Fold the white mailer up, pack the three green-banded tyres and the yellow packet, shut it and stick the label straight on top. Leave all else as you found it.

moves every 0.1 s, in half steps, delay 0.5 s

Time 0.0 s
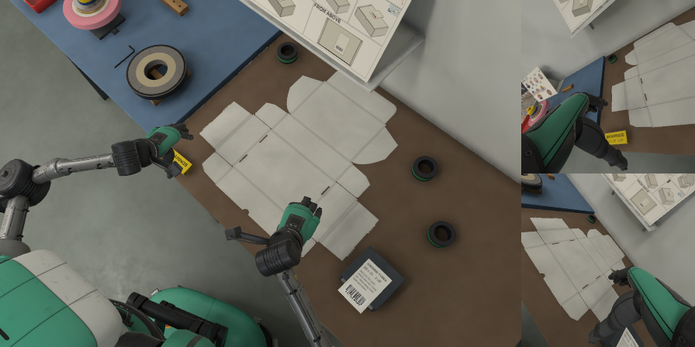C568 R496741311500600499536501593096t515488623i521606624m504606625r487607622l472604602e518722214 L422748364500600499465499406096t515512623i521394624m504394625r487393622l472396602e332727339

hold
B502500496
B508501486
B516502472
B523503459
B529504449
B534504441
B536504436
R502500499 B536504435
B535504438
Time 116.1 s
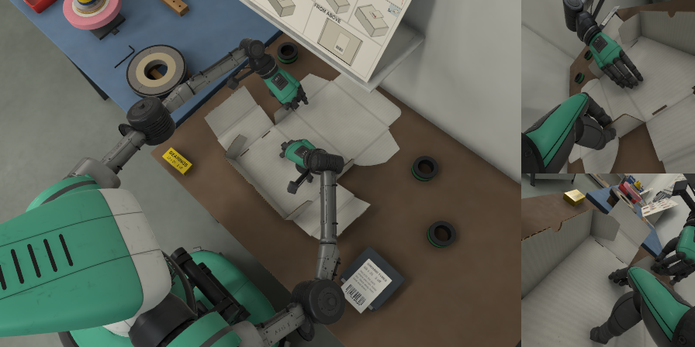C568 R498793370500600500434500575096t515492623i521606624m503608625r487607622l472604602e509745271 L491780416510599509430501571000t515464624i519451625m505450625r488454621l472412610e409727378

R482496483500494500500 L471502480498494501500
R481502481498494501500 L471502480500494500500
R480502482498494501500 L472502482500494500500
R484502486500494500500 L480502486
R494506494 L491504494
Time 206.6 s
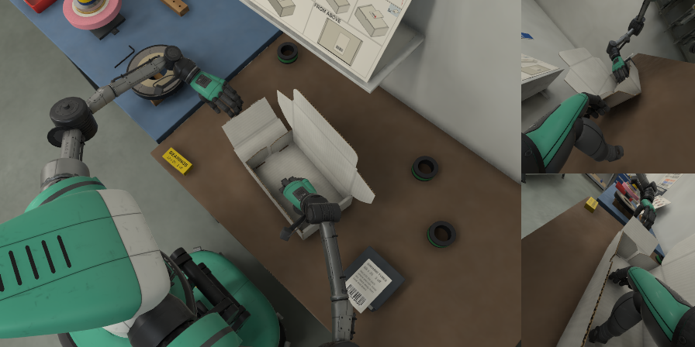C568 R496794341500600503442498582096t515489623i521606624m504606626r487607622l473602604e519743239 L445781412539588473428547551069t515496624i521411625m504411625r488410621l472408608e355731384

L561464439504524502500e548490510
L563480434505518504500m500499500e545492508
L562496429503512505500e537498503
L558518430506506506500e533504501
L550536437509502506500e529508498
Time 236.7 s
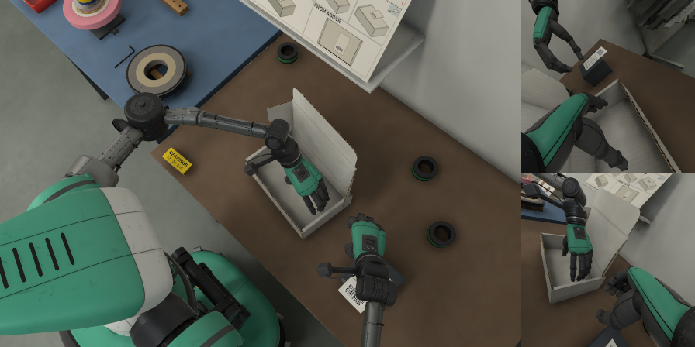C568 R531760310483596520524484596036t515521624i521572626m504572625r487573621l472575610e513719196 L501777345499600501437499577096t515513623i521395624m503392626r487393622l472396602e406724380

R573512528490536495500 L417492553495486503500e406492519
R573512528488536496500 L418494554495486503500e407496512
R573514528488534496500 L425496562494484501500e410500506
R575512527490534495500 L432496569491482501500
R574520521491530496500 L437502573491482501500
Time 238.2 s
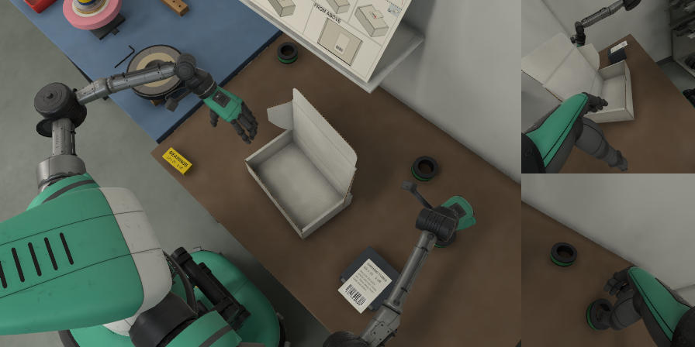C568 R593777325499600500585501553036t515521624i521572626m504572625r487573621l472575610e523733243 L451761389502599485411508546096t515513623i521395624m504393626r487393622l472396602e352717385

R502504499t500504500i500497500m500497500r500498500l500498500
R506530499t500506500i500494500m500495500r500495500l500496500
R509556499m500495500
R504554500t500505500i500494500m500495500r500495500l500496500
R503536501t500504500i500494500m500495500r500495500l500495500
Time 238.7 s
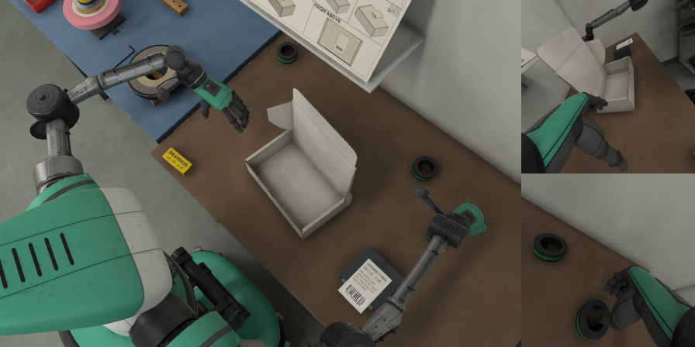C568 R599782323500600500585500552036t515521624i521572626m504572625r487573621l472575610e522733247 L447761395502599483410509542096t515513623i521395624m504393626r487393622l472396602e349717384

R500518500t500504500i500494500m500495500r500495500l500495500
Rt500504500i500494500m500495500r500495500l500494500
Rt500499500i500494500m500495500r500495500l500494500
Ri500494500m500495500r500495500l500494500
Ri500494500m500495500r500495500l500494500
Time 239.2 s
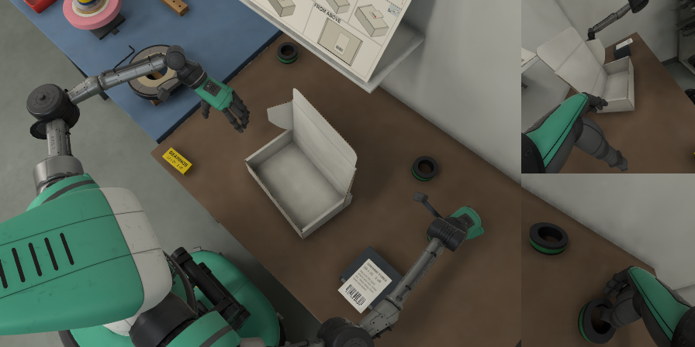C568 R600791323500600500585500552024t515527624i521566626m504567625r487568621l472571610e521736249 L447762395502599483410509542096t515513623i521395624m504393626r487393622l472396602e349717384

Ri500494500m500495500r500495500l501494500
Rm500495500r500495500l501494500
Ri500498499m500495500r500495500l500495499
Rt500506499i500495498m500500499r500492500l500493499
R500494500t501513497i499493497m500499498
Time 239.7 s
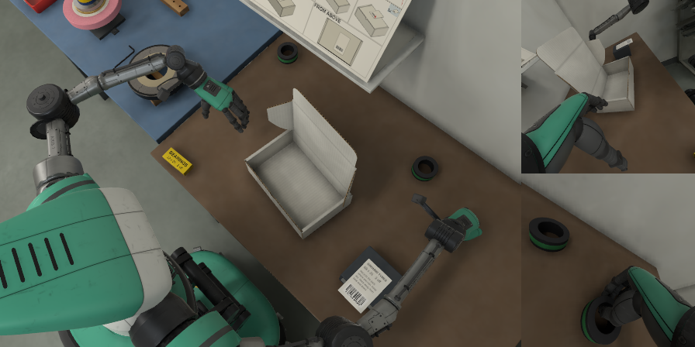C568 R600793323500600500585500552013t515529625i521557626m504559625r487560621l472562610e521737250 L447761395502599483410509542096t515513623i521395624m504393626r487393622l472396602e349717384

R500456500t502520494i499492497m500498498e507480489
R499422498t502520494e512468481
R499438498t504521494i499491497m500496499
R499476498
hold
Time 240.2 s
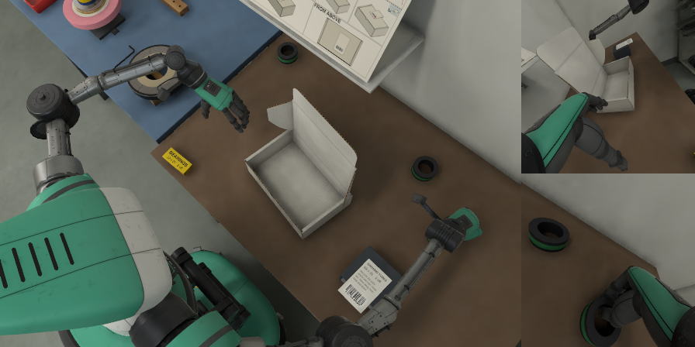C568 R600793323500600500585500552009t515528625i521550626m504552625r487551622l472552609e521737250 L447761395502599483410509542096t515513623i521395624m504393626r487393622l472396602e349717384

Rt503519494i500488495
hold
hold
R497498499
R496498500t502518494m501495497
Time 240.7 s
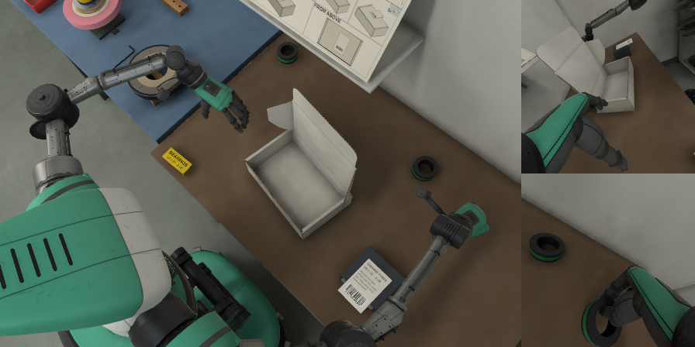C568 R600782323500600500585500552006t514531624i520551626m504553625r487547622l472549609e522732247 L447761395502599483410509542096t515513623i521395624m504393626r487393622l472396602e349717384

R497498499
hold
hold
hold
R466470509
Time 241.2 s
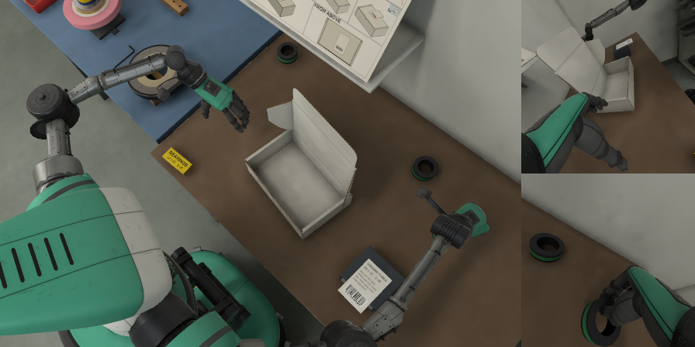C568 R600782323500600500585500552006t515531624i523551626m504553625r487547622l472549609e522732247 L447761395502599483410509542096t515513623i521395624m504393626r487393622l472396602e349717384

R430444519
R415432521500498500500
R414432517500496500500
R415434510498492501500
R413434504499486503500t503518494i497488495m500494497
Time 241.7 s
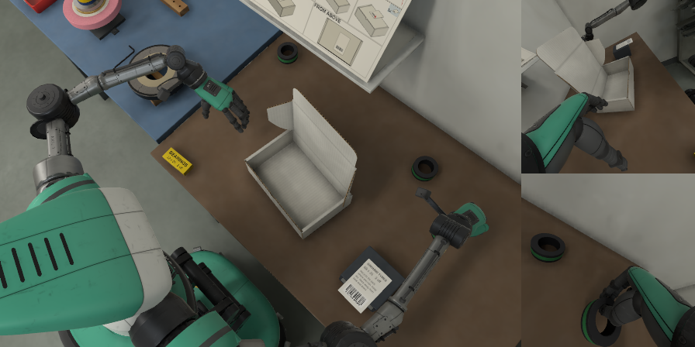C568 R599781323500600500585500552006t515531624i523551626m504553625r487547622l472549609e522732247 L447762395502599483410509542096t515513623i521395624m504393626r487393622l472396602e349717384

R413434499499482503500
R411434493498480501500
R410434491498478501500e502478468
R410434491501478502500e502476473
R413434492499478503500
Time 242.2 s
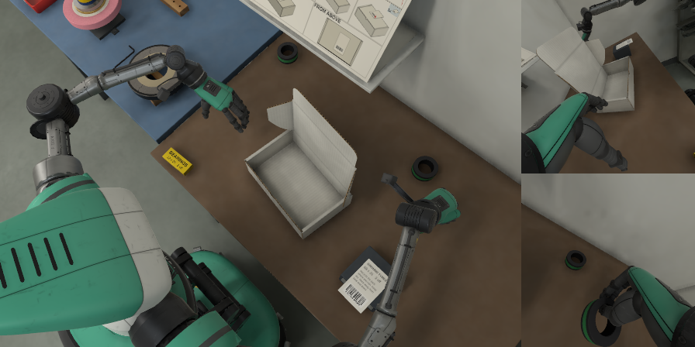C568 R577764327501600500583499556006t515531624i523551626m504553625r487547622l472549609e524731237 L447762395502599483410509542096t515513623i521395624m504393626r487393622l472396602e349717384

R413434492499478503500
R413438495498478501500
R410446498498480501500
R410460510498480501500
R411478519499480503500
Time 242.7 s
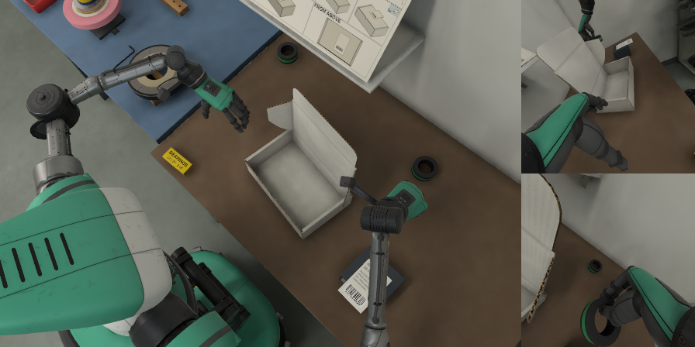C568 R553746325501600501571499570006t515531624i522551626m504553624r487547622l472549609e524726228 L447762395502599483410509542096t515513623i521395624m504393626r487393622l472396602e349717384

R410500533499482503500
R412516544500484500500e503506543
R415528549500486500500
R422538552500488500500
R430552554500492500500
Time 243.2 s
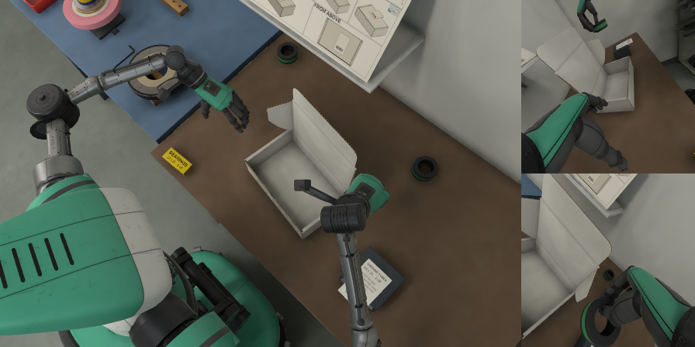C568 R530733325501600500557500582006t515531624i522551626m504553624r487547622l472549609e525722228 L447761395502599483410509542096t515513623i521395624m504393626r487393622l472396602e349717384

R438560556
R447568556501502502500
R454574556501506502500
R462580556500508500500
R467584553500508500500
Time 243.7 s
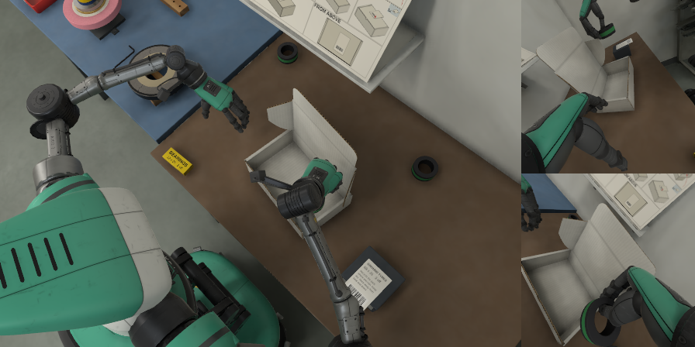C568 R507740337501600500546500589006t515531624i522551626m504553624r487547622l472549609e525725241 L447762395502599483410509542096t515513623i521395624m504393626r487393622l472396602e349717384

R484588543e481532526
R500596531e485532507
R510600517502502499500e487534494
R512600509e488536488
R509582504
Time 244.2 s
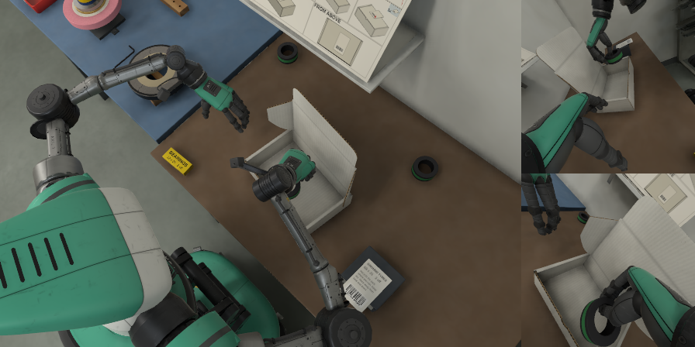C568 R494760352500600499549501587006t515531624i522551626m504552624r487547622l472549609e520734256 L447761395502599483410509542096t515513623i521395624m504393626r487393622l472396602e349717384

R504560500
R502530499
hold
hold
Rt502514496i498490496 L498500501500496500500
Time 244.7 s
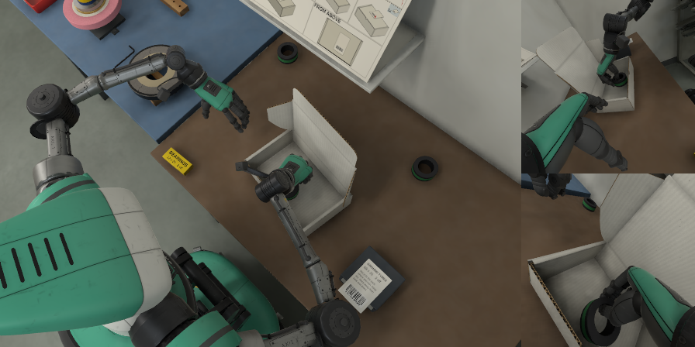C568 R494786359500600500551500586006t515531624i522551626m504552624r487547622l472549609e515743259 L447762395502599483410509542096t515513623i521395624m504393626r487393622l472396602e349717384

Rt501505499i499497499m500498499 L497500502502492499500
R499494498t500499500i500501500m500501500r500501500 L495498503502492496500
R499486498t500499500m500502500r500502500l500502500 L495498503502492496500
R498460497t500499500i501502500m500502500r500503500l500503500 L497498502503492498500
R495430496t500498500i500502500m500503500r500503500l500504500 L495500503503492498500
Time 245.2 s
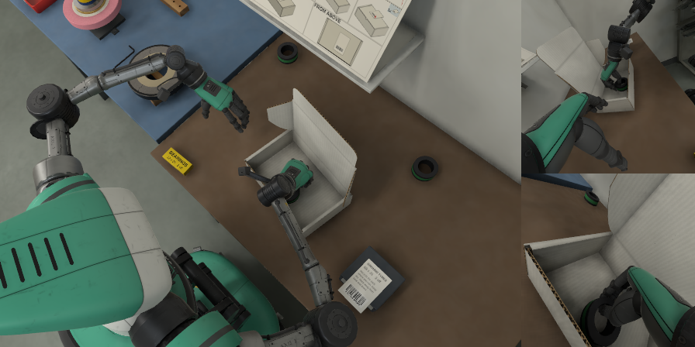C568 R495792359500600500551500586006t515531624i522551626m504552624r487547622l472549609e514746258 L447761395502599483409509541096t515513623i521395624m504393626r487393622l472396602e349717384

R491408494t500496499i500508500m500507500r500507500l500507500e513464511 L495498503502492496500
R490402487t500491499i500517498m500513500r500519501l499515500e515460510 L496498500502492496500
R496418470500496500500t500487499i500522498m500513501r500523501l499517501e518468487 L495498503502492496500
R506442447500492500500t500492500i499514499m500511501r500516500e521478457 L495500503502492499500
R517466424503488501500t500499500i499504500l501510500e524484420 L497500502502492499500
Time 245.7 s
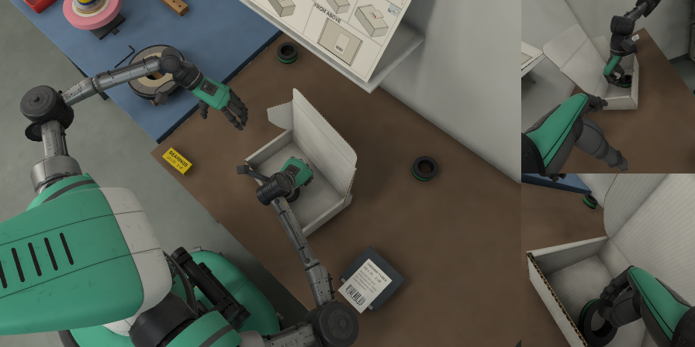C568 R494786358500600500551500586012t515528625i522554626m504555625r487549621l473551609e515745258 L446761396505599486407510534096t515513623i521395624m504393626r487393622l472396602e346716383

R525484406504486500500t500505501i499498501 L497498502502492496500
R528494396503484498500i500497501 L497498502502492496500
R527494395502484499500 L497498502503492498500
R528494396503484501500t500502500i500499500 L495500503503492498500
R529494398504482500500 L495500503502492496500
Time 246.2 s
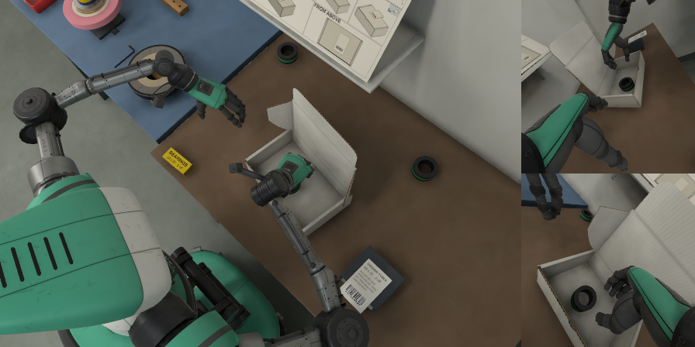C568 R494765350501600501547498588042t515515624i522575625m504571625r487572622l472570610e519737255 L445761397509599488405512528096t515513623i521395624m504393626r487393622l472396602e342716381

R529496398504482500500 L495498503502492496500
R531496401503482501500 L496498500502492499500
R543496420504480500500 L497498502502492499500
R558496446506478499500 L496500505502492496500
R580498475506474499500 L496500505502492496500
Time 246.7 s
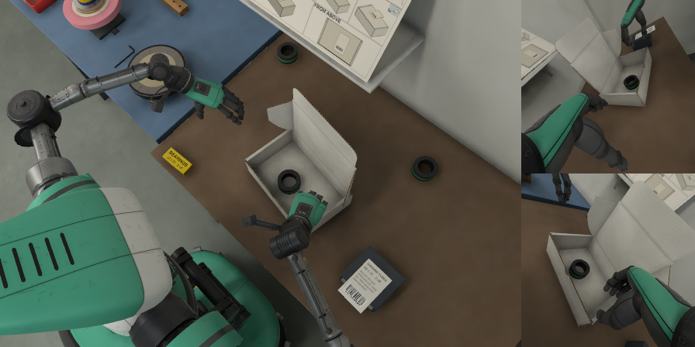C568 R502763323501600506534494594036t515521625i521572626m504572625r487573622l473575609e522731221 L444761398512599492403514520096t515513623i521395624m504393626r487393622l472396602e338715379

R597498497508468498500 L497500502503492498500
R603500512510466497500 L498500504503492498500
R598500515508468498500 L498500504502494499500
R559500509506480499500 L498498501501496497500
R518498503
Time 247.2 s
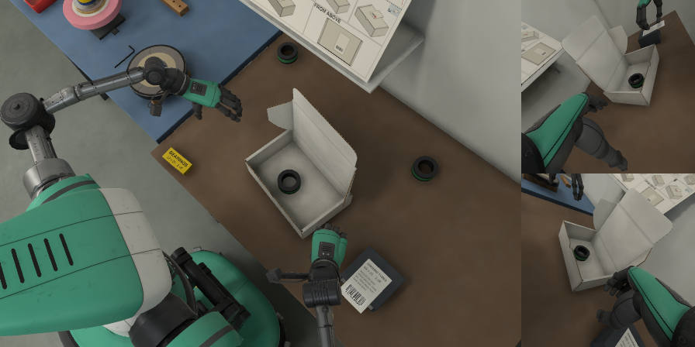C568 R514762303501599511516489598036t515521625i521572626m504572625r487573622l473575609e509712190 L443761399515599495402516513096t515513623i521395624m504393626r487393622l472396602e335715377

R500498500
hold
L500500500
B505500495
B514501486
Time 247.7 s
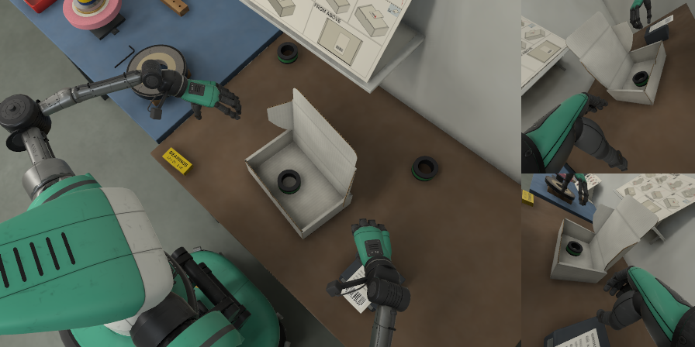C568 R535762306498598518491482598036t515521625i521572626m504572625r487573622l473575609e512717195 L443761399517598498402518508096t515513623i521395624m504393626r487393622l472396602e333714376

B523501478
B530501472
B533501468
B532501468
R498498497 B528501472
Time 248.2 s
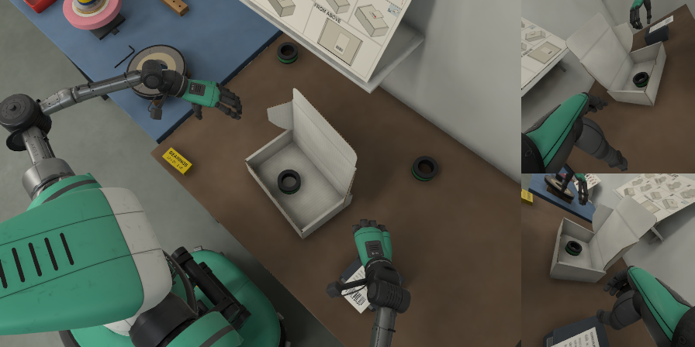C568 R536761305499598518493482598036t515521625i521572626m504572625r487573622l473575609e513717195 L444760399518598498402518509096t515513623i521395624m504393626r487393622l472396602e334714377

L496496498 B522501478
B513501487
hold
hold
hold
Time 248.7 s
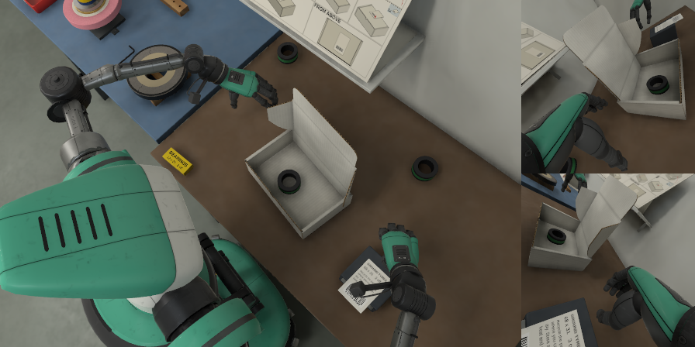C568 R551762303500598518503482598036t515521625i521572626m504572625r487573622l473575609e515717195 L471761406517598495404518520096t515513623i521395624m504393626r487393622l472396602e356714394

hold
hold
hold
hold
hold
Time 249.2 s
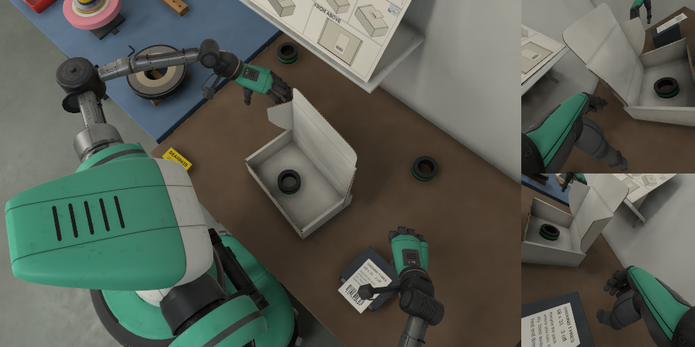C568 R555762301501598518506482598036t515521625i521572626m504572625r487573622l473575609e516717195 L478761407517598495404518523096t515513623i521395624m504393626r487393622l472396602e366714401

R508500521500514504500 L491500496498502501500
R517504543502530508500 L481500493499504503500
R519504554503536510500 L479500492499504503500
R519502554503536510500 L479500492497504502500
R518502552503536510500 L479500492497504502500
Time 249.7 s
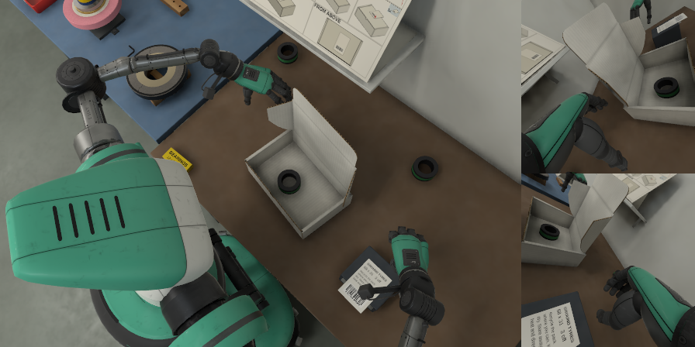C568 R555762301501598518506482598036t515521625i521572626m504572625r487573622l473575609e516717195 L478761408517598495404518523096t515513623i521395624m504393626r487393622l472396602e366714401

R518502552502536508500 L478500490498504504500
R519502554504536507500 L478500490498504504500
R519504554505536509500 L477500493498504504500
R519504554503536510500 L479500492499504503500
R518502552502536508500 L479500492499504503500
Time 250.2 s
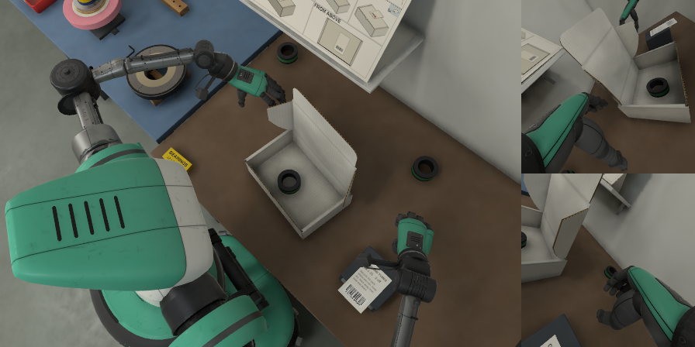C568 R559763313498598519534482592036t515521625i521572626m504572625r487573622l473575609e521722202 L473761406515599493405517526096t515513623i521395624m504393626r487393622l472396602e363713399

R518502552502536508500 L479500492498504504500
R518502552502536508500 L479500492497506502500
R519504554503536510500 L479500492497506502500
R518504552503536510500 L479500492498504504500
R518504552502536508500 L479500492498504504500
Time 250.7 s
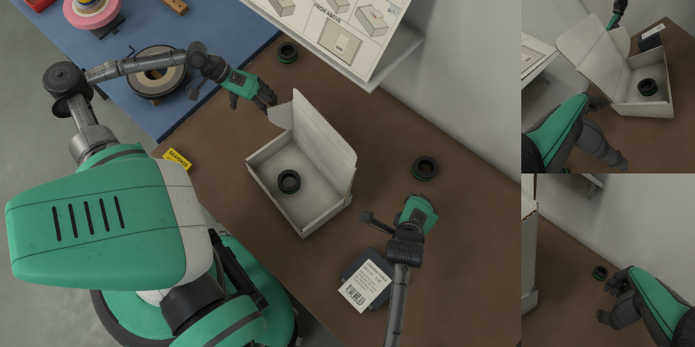C568 R564764327497597523563484576036t515521625i521572626m504572625r487573622l473575609e528729214 L467761403512599491405514529096t515513623i521395624m504393626r487393622l472396602e359712397

R518502552502536508500e509506572 L478500490
R518504552502536508500e507502573 L478500490499504503500
R518502552502536508500 L479498492498506504500
R518504552502534508500 L479498492
R519506551502534508500 L479500492497504502500
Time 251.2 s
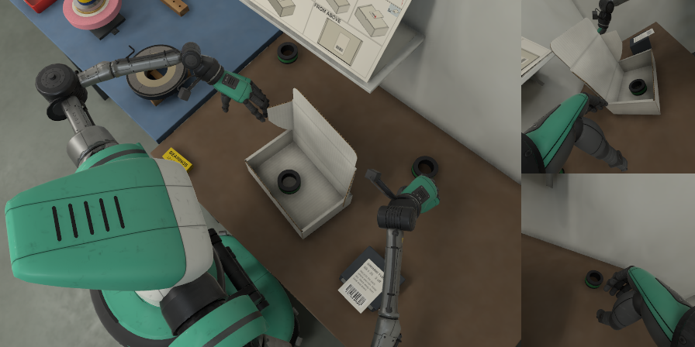C568 R569765342497596526586489551036t515521625i521572626m504572625r487573622l473575609e532735232 L461761401509599489406512533096t515513623i521395624m504393626r487393622l472396602e356711395

R526512547504530507500 L477500493498504504500
R537522541503524505500 L479500492498504504500
R554536531502516503500 L480500491499504503500
R566548523501510502500 L478500490499504503500
R577556519 L478500490498504504500
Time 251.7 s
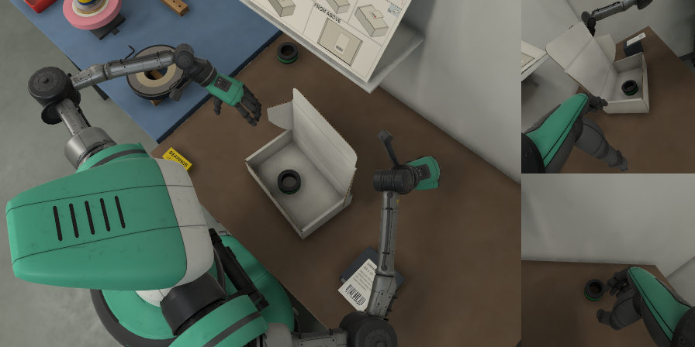C568 R575766357498596529599497517036t515521625i521572626m504572625r487573622l473575609e532736257 L455761398506599486408511536096t515513623i521395624m504393626r487393622l472396602e351710391

R577556514 L481500493497504502500
R549536508 L488500496498504501500
R517512501
R503500498
hold
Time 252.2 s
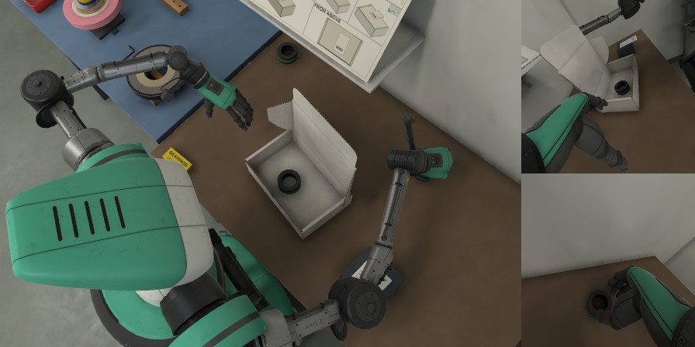C568 R587775366498595531600501503036t515521625i521572626m504572625r487573622l473575609e529736270 L449761396503599485409509539096t515513623i521395624m504393626r487393622l472396602e349709389

R502506499t500504500i500497500m500497500r500497500l500497500
R502530499t500506500i500494500m500495500r500494500l500495500
R503556498t500506500m500495500l500495500
R502554496t500506500i500494500m500495500r500494500l500495500
R501536497t500505500i500494500m500495500r500494500l500495500
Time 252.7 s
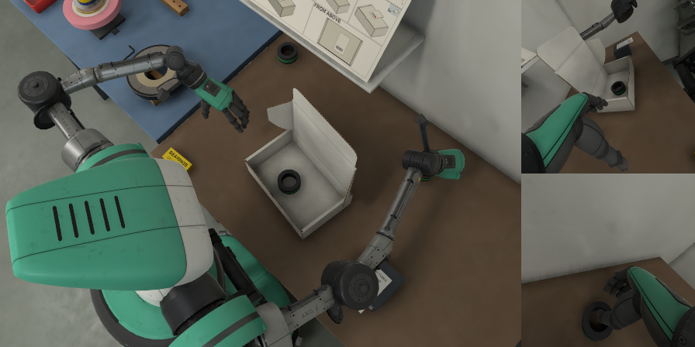C568 R596781367499595531600500503036t515521625i521572626m504572625r487573622l473575609e525734279 L447761395502599484409509541096t515513623i521395624m504393626r487393622l472396602e347709388

R500516500t500505500i500494500m500495500r500494500l500495500
Rt500505500i500494500m500495500r500494500l500495500
Rt500505500i500494500m500495500r500494500l500495500
Rt500506500i500494500m500494500r500494500l500495500
Rt500501500i500494500m500494500r500494500l500495500
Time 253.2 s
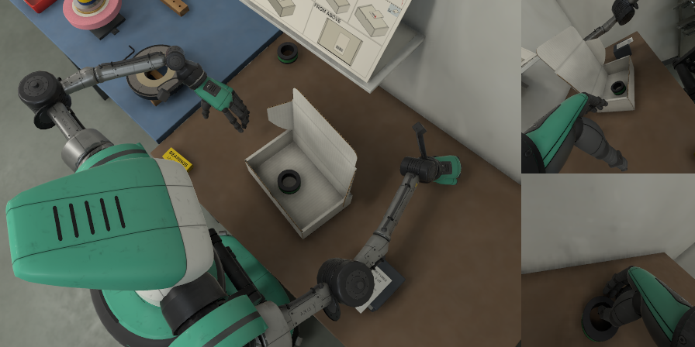C568 R597791367499595531600500503022t515529625i521565626m504566625r487566622l472569609e523737281 L447761395502599484409509541096t515513623i521395624m504393626r487393622l472396602e347709388

Rt500500499i500499499m500494499r500494500l500495500
Rt500507498i499496498m500499499r500494500l500493500
Rt501515496i499494498m500499499l500493500
Rt502521493i499491497m501498498r500499500
R500494500t502520493i499488496m501495498
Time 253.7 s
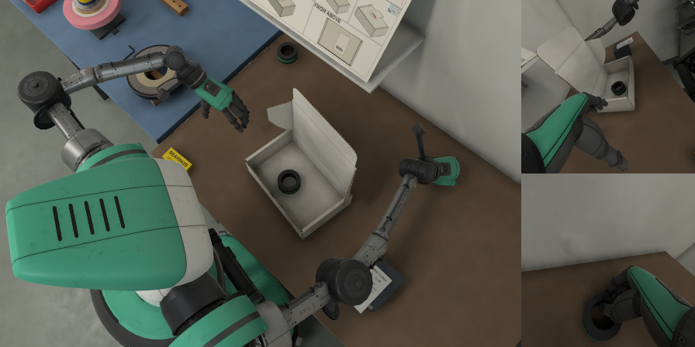C568 R596792367499595531600500503008t515534625i521557626m504558626r487556622l472561609e523737281 L447761395502599484409509541096t515513623i521395624m504393626r487393622l472396602e347709388

R502456499e512482488
R500422500e519472481
R499436498r500499500
hold
R500496500
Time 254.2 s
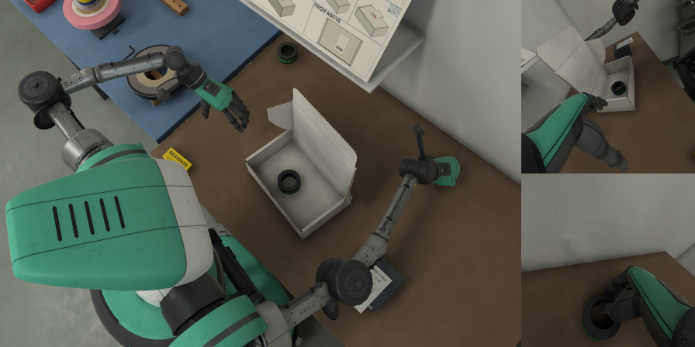C568 R596792367499595531600500503005t515536625i521557626m504557625r487550622l472552609e523737281 L447761395502599484409509541096t515513623i521395624m504393626r487393622l472396602e347709388

hold
hold
hold
R464470494 L505530490503506489500
R429444487 L513564483504514476500
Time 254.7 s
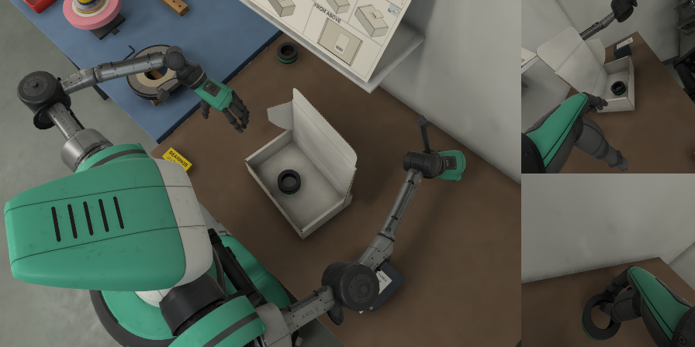C568 R597781366499595531600500503005t515536625i521556626m504557626r487550622l472551609e526734279 L447761395502599484409509541096t515513623i521395624m504393626r487393622l472396602e347709388

R417434478500498500500 L515574479505516474500
R420434472498494501500 L515566482504516476500
R427436460499490503500e519496435 L517554485502514485500
R433438447499484503500e519492428 L517544490501512490500
R440440436499480503500e515490421 L520536490500512496500
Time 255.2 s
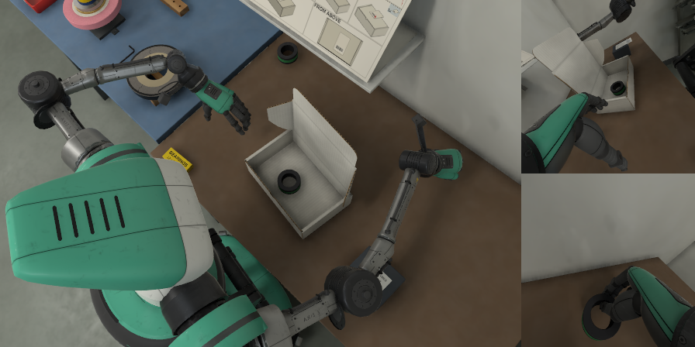C568 R591777366500595531600500503005t515536625i521556626m504557626r487549622l472551609e527734276 L448766394507599485411513544096t515513623i521395624m504393626r487393622l472396602e347709388

R443440429498476501500e510488417 L518530491499510498500
R445440426498474501500e505484415 L510518494
R444440424499474503500
R444438424499474503500
R444440424498474501500
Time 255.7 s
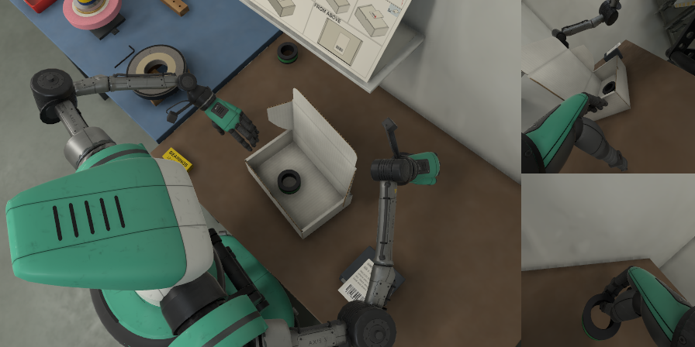C568 R572760355497595531599499512005t515536625i521556626m504556626r487549622l472551609e532735257 L454782390521597485421525556096t515513623i521395624m504393626r487393622l472396602e351712391

R445440426498474501500
R445442428498474501500
R443446434498472501500
R439450446499472503500e483468440 L500500500
R435460469501470502500
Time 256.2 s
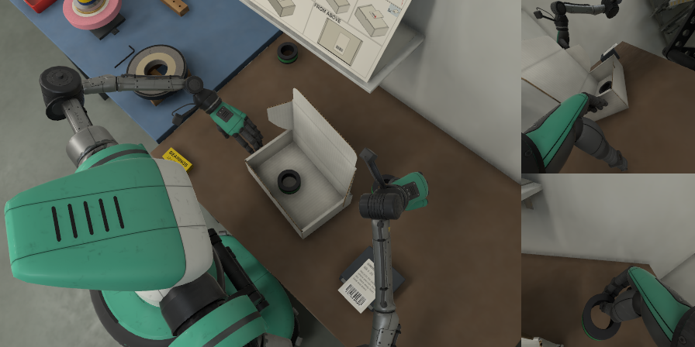C568 R557745335490595529594499534005t515536625i521556626m504556626r487549622l472551609e533731235 L455785389520597484423526559096t515513623i521395624m504393626r487393622l472396602e355713394

R431474495500468500500
R425490522498466501500
R418500545499464503500
R414506559499462503500
R415510564500462500500
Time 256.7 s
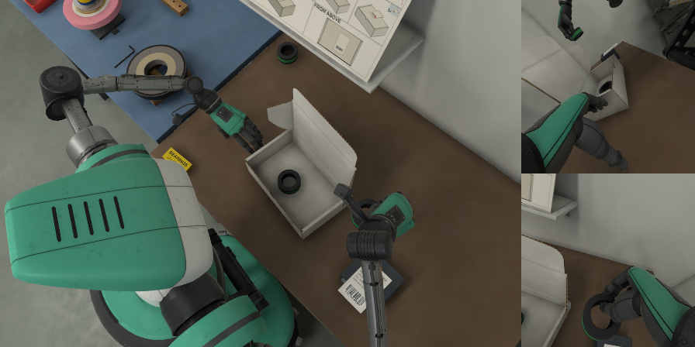C568 R541731318484595526583499555005t515536625i521556626m504556626r487549622l472551609e530724217 L456785389520597484423526558096t515513623i521395624m504393626r487393622l472396602e355713394

R421518562500466500500
R428526558500470500500
R440542551500474500500
R453560542501482502500
R470580535501490502500t502517494m500494497
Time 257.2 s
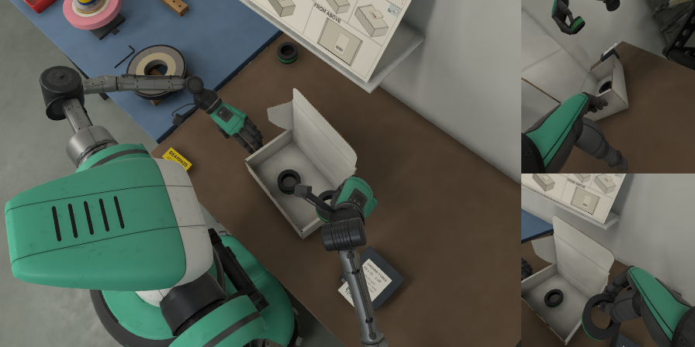C568 R519730327475595519561500579005t515536625i521556626m504556626r487549622l472551609e532726224 L456785389520597484423526558096t515513623i521395624m504393626r487393622l472396602e355713394

R483594527500494500500e487538498
R490602522e486538492
R495604522502498499500
R506604522
R518604522
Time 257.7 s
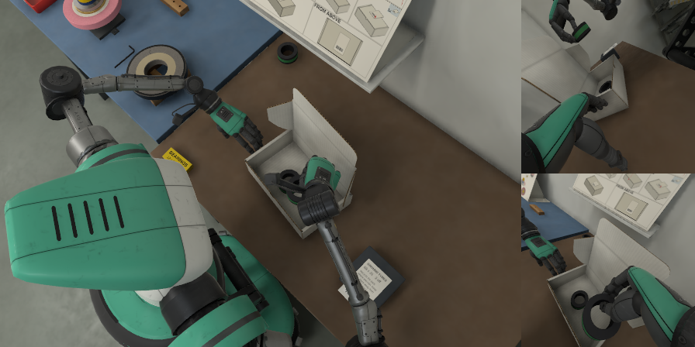C568 R503741341472595512541501591005t515536625i521556626m504556626r487549622l472551609e534732240 L456785389520597484423526558096t515513623i521395624m504393626r487393622l472396602e355713394

R523604519
R521600515
R512584512500504500500
R499562510500506500500
R492532517500510500500
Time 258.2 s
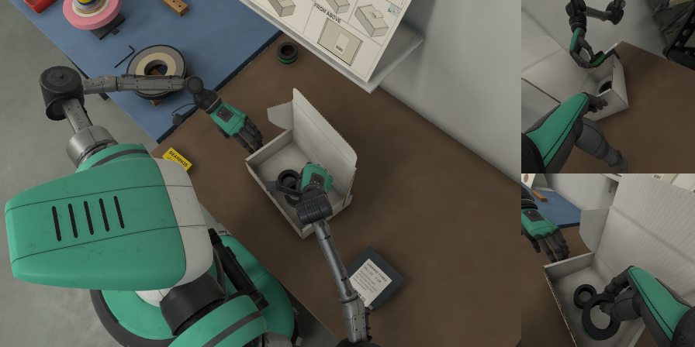C568 R501769347472595511537500593005t515536625i521556626m504556625r487549622l472551609e530743240 L456785389520597484423526558096t515513623i521395624m504393626r487393622l472396602e355713394

R484510524502512499500e494512525
R480502529502512499500
R480500529500512500500
R481502526500512500500
R483502522500512500500 Li500499499
